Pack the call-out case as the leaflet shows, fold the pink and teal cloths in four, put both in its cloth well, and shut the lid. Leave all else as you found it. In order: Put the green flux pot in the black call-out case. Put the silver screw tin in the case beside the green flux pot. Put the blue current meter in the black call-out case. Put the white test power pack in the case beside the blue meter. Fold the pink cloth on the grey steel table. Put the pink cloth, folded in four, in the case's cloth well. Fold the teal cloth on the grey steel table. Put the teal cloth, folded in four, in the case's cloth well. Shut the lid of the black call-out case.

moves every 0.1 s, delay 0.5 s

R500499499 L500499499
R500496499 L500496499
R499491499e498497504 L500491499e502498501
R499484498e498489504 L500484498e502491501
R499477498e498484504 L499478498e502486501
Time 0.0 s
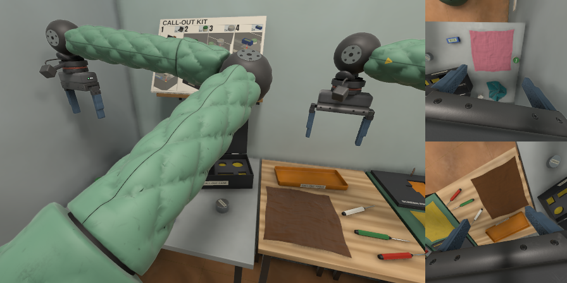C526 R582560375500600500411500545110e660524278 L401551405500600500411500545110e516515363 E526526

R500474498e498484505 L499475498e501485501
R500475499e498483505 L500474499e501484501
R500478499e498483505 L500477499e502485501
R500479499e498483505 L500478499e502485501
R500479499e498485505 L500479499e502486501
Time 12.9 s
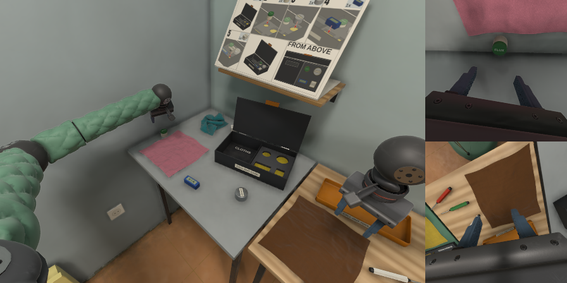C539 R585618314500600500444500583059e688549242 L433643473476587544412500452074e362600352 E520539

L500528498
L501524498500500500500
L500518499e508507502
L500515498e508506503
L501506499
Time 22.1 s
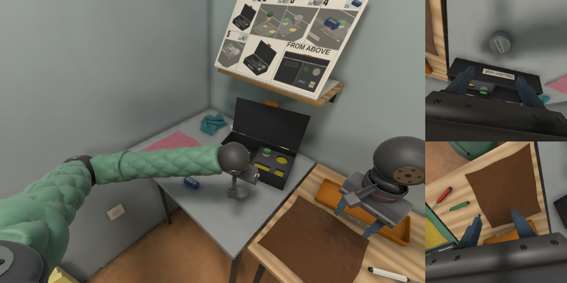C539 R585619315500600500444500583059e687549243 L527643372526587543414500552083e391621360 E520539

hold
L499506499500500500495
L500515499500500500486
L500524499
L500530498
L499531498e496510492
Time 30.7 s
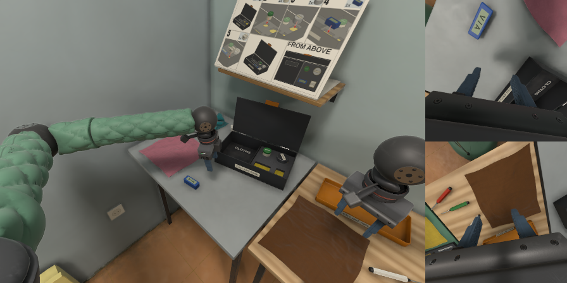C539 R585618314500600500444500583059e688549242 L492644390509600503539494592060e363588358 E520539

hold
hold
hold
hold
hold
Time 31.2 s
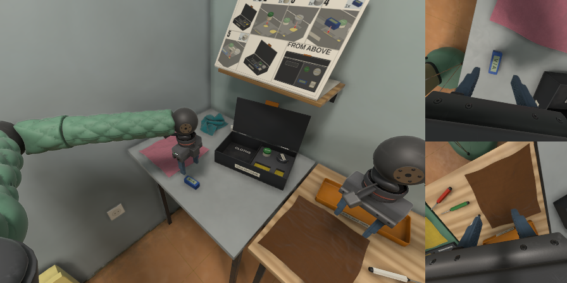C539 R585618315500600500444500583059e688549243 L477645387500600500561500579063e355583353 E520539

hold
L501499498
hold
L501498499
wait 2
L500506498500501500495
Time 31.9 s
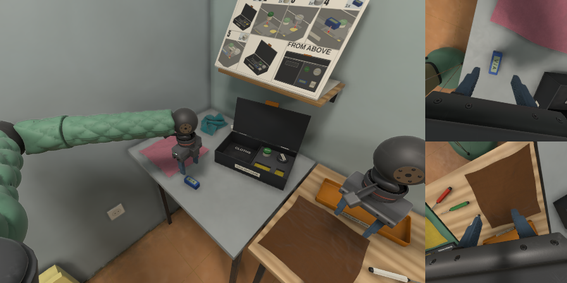C539 R585618314500600500444500583059e688549242 L477645387500600500561500579063e355583353 E520539

L500515498500501500485
L501525497
L501530497
L500529497
L500524498
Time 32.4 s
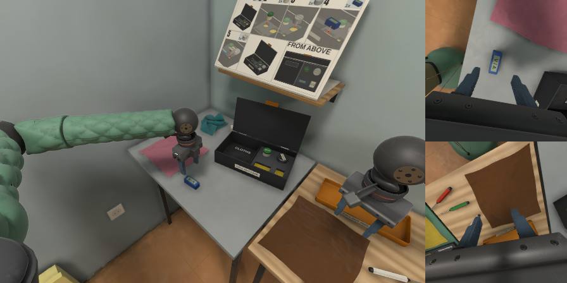C539 R585618314500600500444500583059e688549243 L477645387500600500561500579062e356584353 E520539

L500520499500500500500
L500515499
L500508499
hold
hold
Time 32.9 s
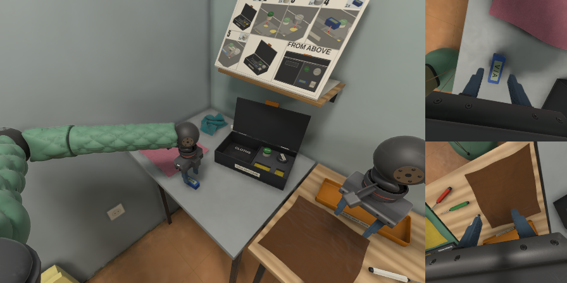C539 R585618314500600500444500583059e688549242 L477660386500600500561500579048e357590352 E520539

L500498499500500500472
hold
hold
hold
hold
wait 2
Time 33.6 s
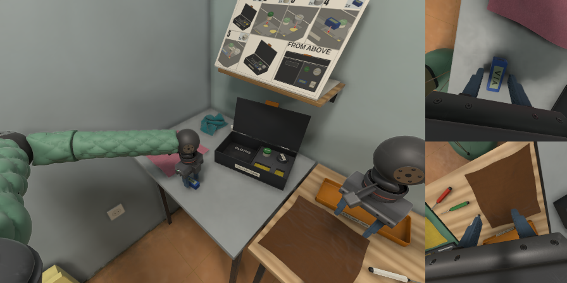C539 R585618314500600500444500583059e688549242 L477665386500600500562500579048e357591352 E520539

L500499499500500500490
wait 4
L500491499
L501481499
L508469501e508491510
L519463503500499500500
L539468507500498500500
L555479510500498500500
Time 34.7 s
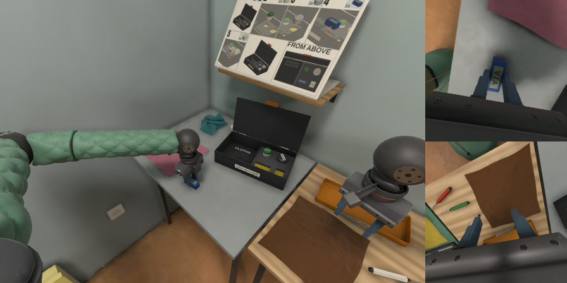C539 R585618314500600500444500583059e688549242 L477664386500600500562500579026e357591352 E520539

L564483512500498500500
L563485513501497500500
L563487512501497500500e564507531
L563489511501497500500e565504528
L563493511
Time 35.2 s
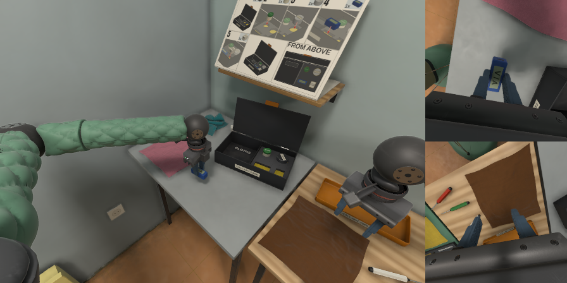C539 R585618315500600500444500583059e688549243 L490650389500600499560500580026e364589358 E520539

L563498512500498499500
L560500512500497499500
L555500511
L540499508501498500500
L523499505
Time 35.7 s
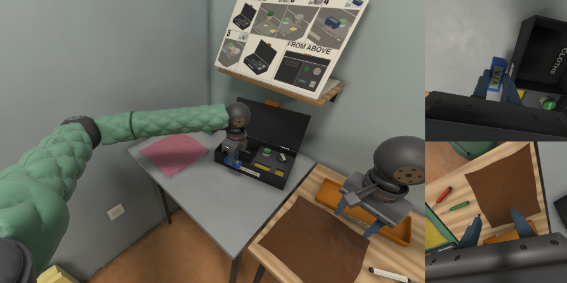C539 R585618314500600500444500583059e687549242 L527644396499600500556501583026e402594377 E520539

L509499502
hold
L498498500500500499500
hold
L499500499500500499500
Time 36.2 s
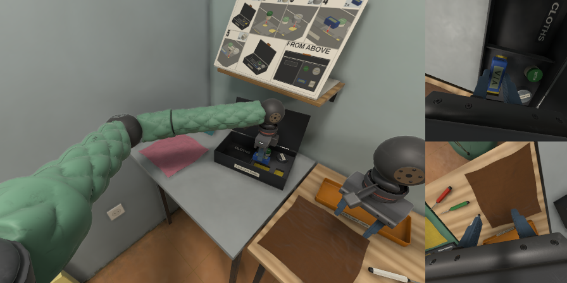C539 R585618314500600500444500583059e686549242 L552644400499600500553501585026e427596381 E520539

L500506499503500496500
L499513500506499492500
L498516500507499490500
L499515500506499491500
L499513500504500495500
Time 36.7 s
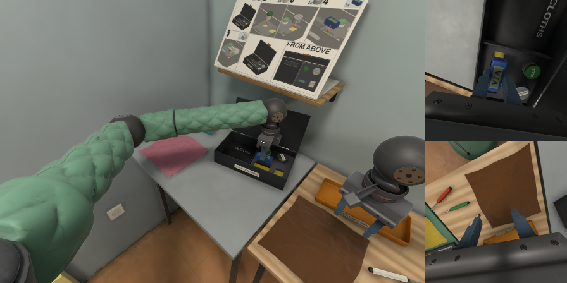C539 R585618314500600500444500583059e687549242 L553644401500600500552500585026e428596381 E520539

L499510499502500498500
L497506499
L494502499e499500500
L495503499498500502500
L498503500496500504500
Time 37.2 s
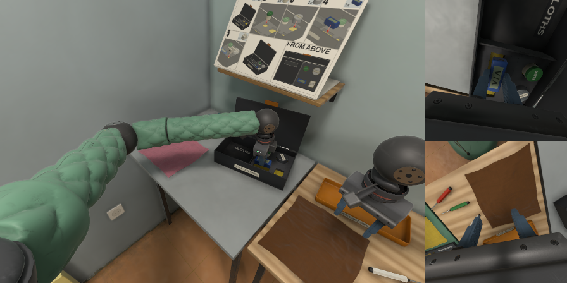C539 R585618314500600500444500583059e687549242 L553652401514599510551485585026e420602378 E520539

L500502501495500507500
L500502500495500508500
L501503500495500507500
L501502500496500505500
hold
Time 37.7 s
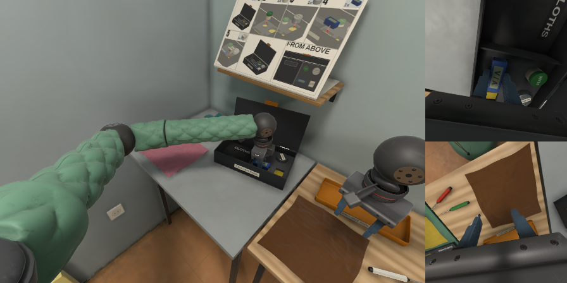C539 R585618314500600500444500583059e687549243 L552655401512599508551486585026e419602378 E520539

hold
hold
L499500500500500500510
L499500500500500500507
L500500499501500500500
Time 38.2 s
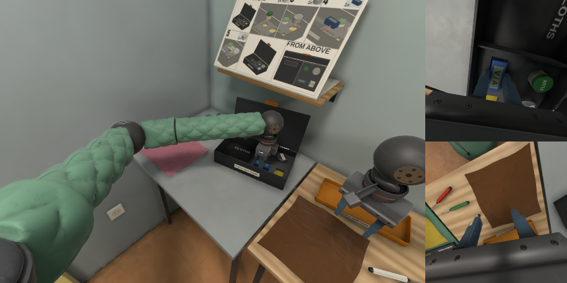C539 R585618314500600500444500583059e687549242 L553656401500600500552500586026e427601380 E520539

L500500499
L499494499
L498487499
L497478502
L493470506499499499500
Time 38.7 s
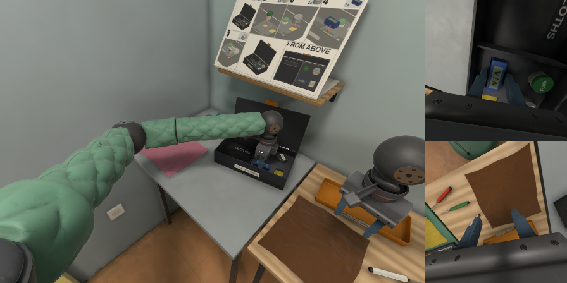C539 R585618314500600500444500583059e687549242 L553657401500600500552500586035e428601380 E520539

L483472517499496497503
L469484533498493494500
L459495543497491491506e464498494
L455498547497490490500
L454497549497490491503
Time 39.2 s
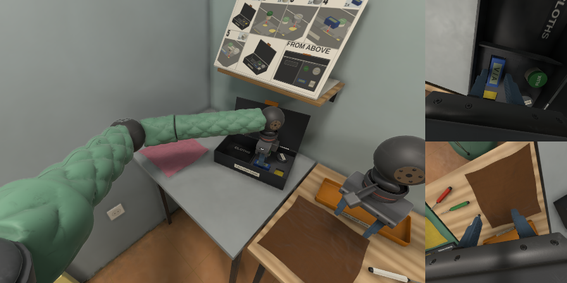C539 R585618314500600500444500583059e687549242 L552651402501600500552500586033e427599380 E520539

L456497548497490491500
L456497549498490491503
L456497547498490491500
L456498549498490490503e484501494
L459498551497489490500e491500496
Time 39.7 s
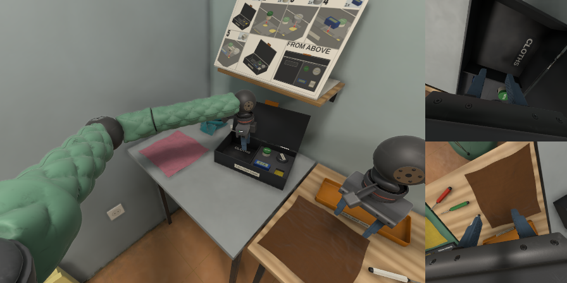C539 R585618314500600500444500583059e687549242 L532645425515599496537498593042e407596377 E520539

L471496553497489491506
L490497553498489491500
L513497549499489493507
L533498539500491496500
L545498529501494499506
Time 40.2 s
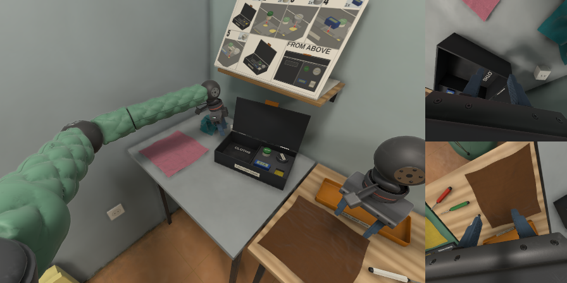C539 R585618314500600500444500583059e687549242 L512644449532595495520498598048e395597373 E520539

L548497522501495500500e562494517
L541497516501496500500
L529496511501497500500
L516497505
L507498501
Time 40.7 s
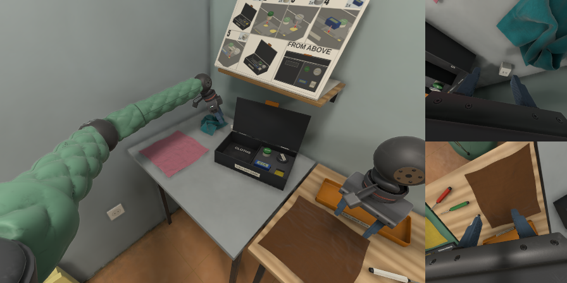C539 R585618314500600500444500583059e687549242 L517644476544590499501501600067e412597378 E520539

hold
hold
hold
hold
hold
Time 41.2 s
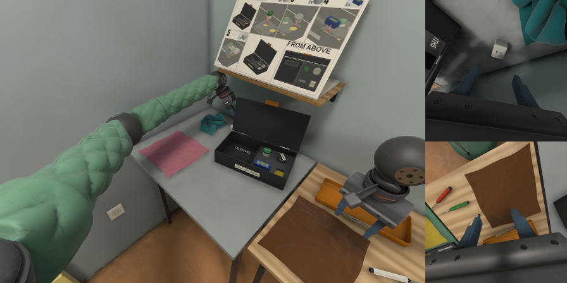C539 R585618314500600500444500583059e687549242 L531643481544590501497500600067e426595381 E520539

L497498499
hold
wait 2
L500506499500501503497
L500514499500502507488
L500524499500504512500
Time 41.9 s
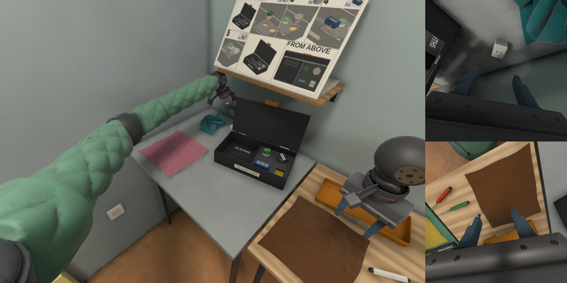C539 R585618314500600500444500583059e687549242 L530644481544590501497500600067e426595381 E520539

L500530499500505515500
L500529499500503512500
L499524499501501508500
L498519499501500505500
L499514499500500504500
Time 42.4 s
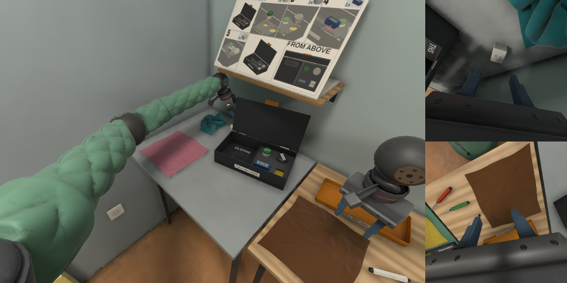C539 R585618314500600500444500583059e687549242 L530648482537593500499500600055e429595382 E520539

L498507499
L499501499
hold
L499499499500500500471
hold
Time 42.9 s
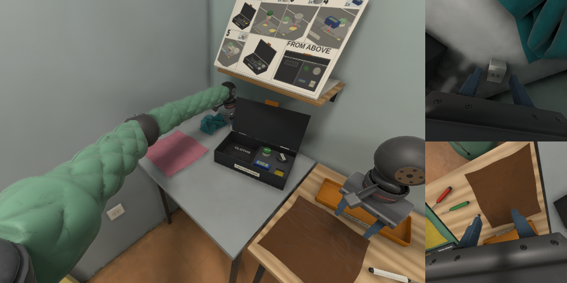C539 R585618314500600500444500583059e687549242 L530663481520598499503500600055e441596382 E520539

L499498499
hold
hold
hold
hold
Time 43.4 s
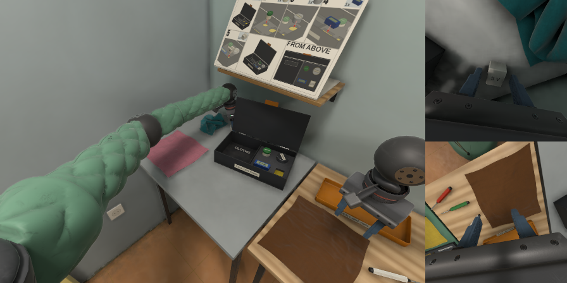C539 R585618314500600500444500583059e687549242 L530664482519598499503500600052e441596382 E520539

L499498499501500500490
Le514497501
hold
hold
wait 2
L497491501
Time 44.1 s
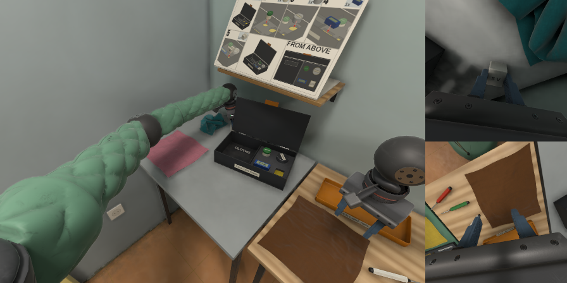C539 R585618314500600500444500583059e687549242 L531664482519598500503500600032e441596382 E520539

L493483502
L484474498500503499500
L474470491500506499500
L464470481499510500500
L458474471499514500500e455495496
L457476465499516500500e451496492
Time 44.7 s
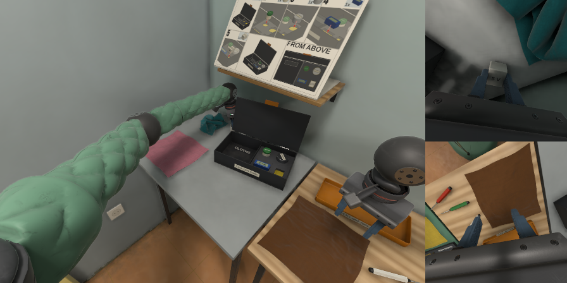C539 R585618314500600500444500583059e687549241 L530661482519598500503500600032e440594382 E520539

L460477461499518500500e453496490
L476481455499522500500e465497491
L492487449499527500500
L513493445500531500500
L527499445500532500500
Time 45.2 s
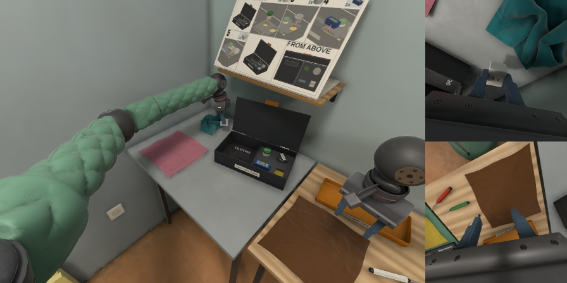C539 R585618314500600500444500583059e687549241 L511647471519598496523499597032e414591380 E520539

L535502446499531500500
L537503447499531500500e522507505
L539504445500532500500e525506506
L538503447500531500500e527506506
L539502449499530500500e533507507
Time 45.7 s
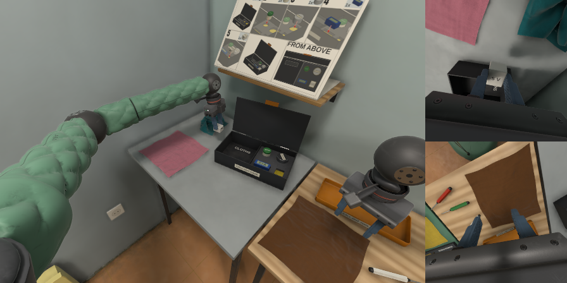C539 R585618314500600500444500583059e688549242 L509641448515598489562499578032e400590377 E520539

L541502453500530500500e538505508
L542502459500529500500
L541501466500527500500
L543501470500527500500
L545501471500527499500
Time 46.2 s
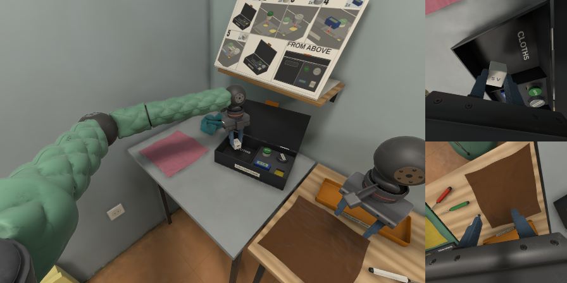C539 R585618314500600500444500583059e687549242 L530644418505598482596500527032e410593379 E520539

L544501474500525499500
L540501477500523500500
L531500483500518500500e540497501
L519499489500512500500
L508498495
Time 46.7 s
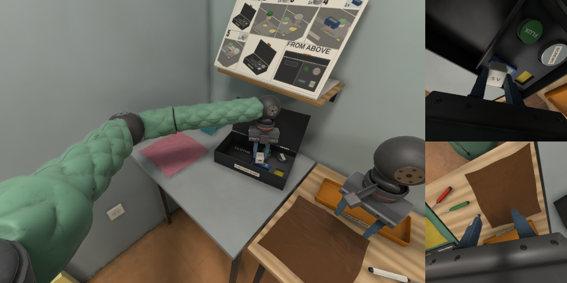C539 R585618314500600500444500583059e687549242 L551646400496598482598500479032e427594382 E520539

L501498498500501499500
hold
L499499499
hold
hold
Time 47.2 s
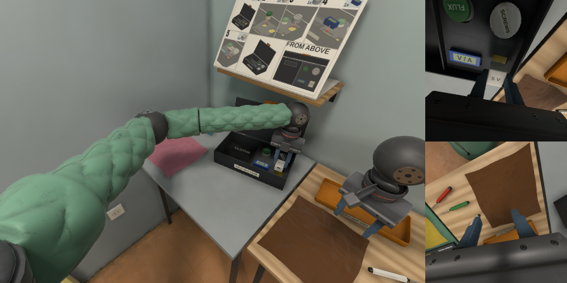C539 R584618314500600500444500583059e686549243 L568647391490598484586500448032e447593383 E520539

hold
L499498500
hold
hold
hold
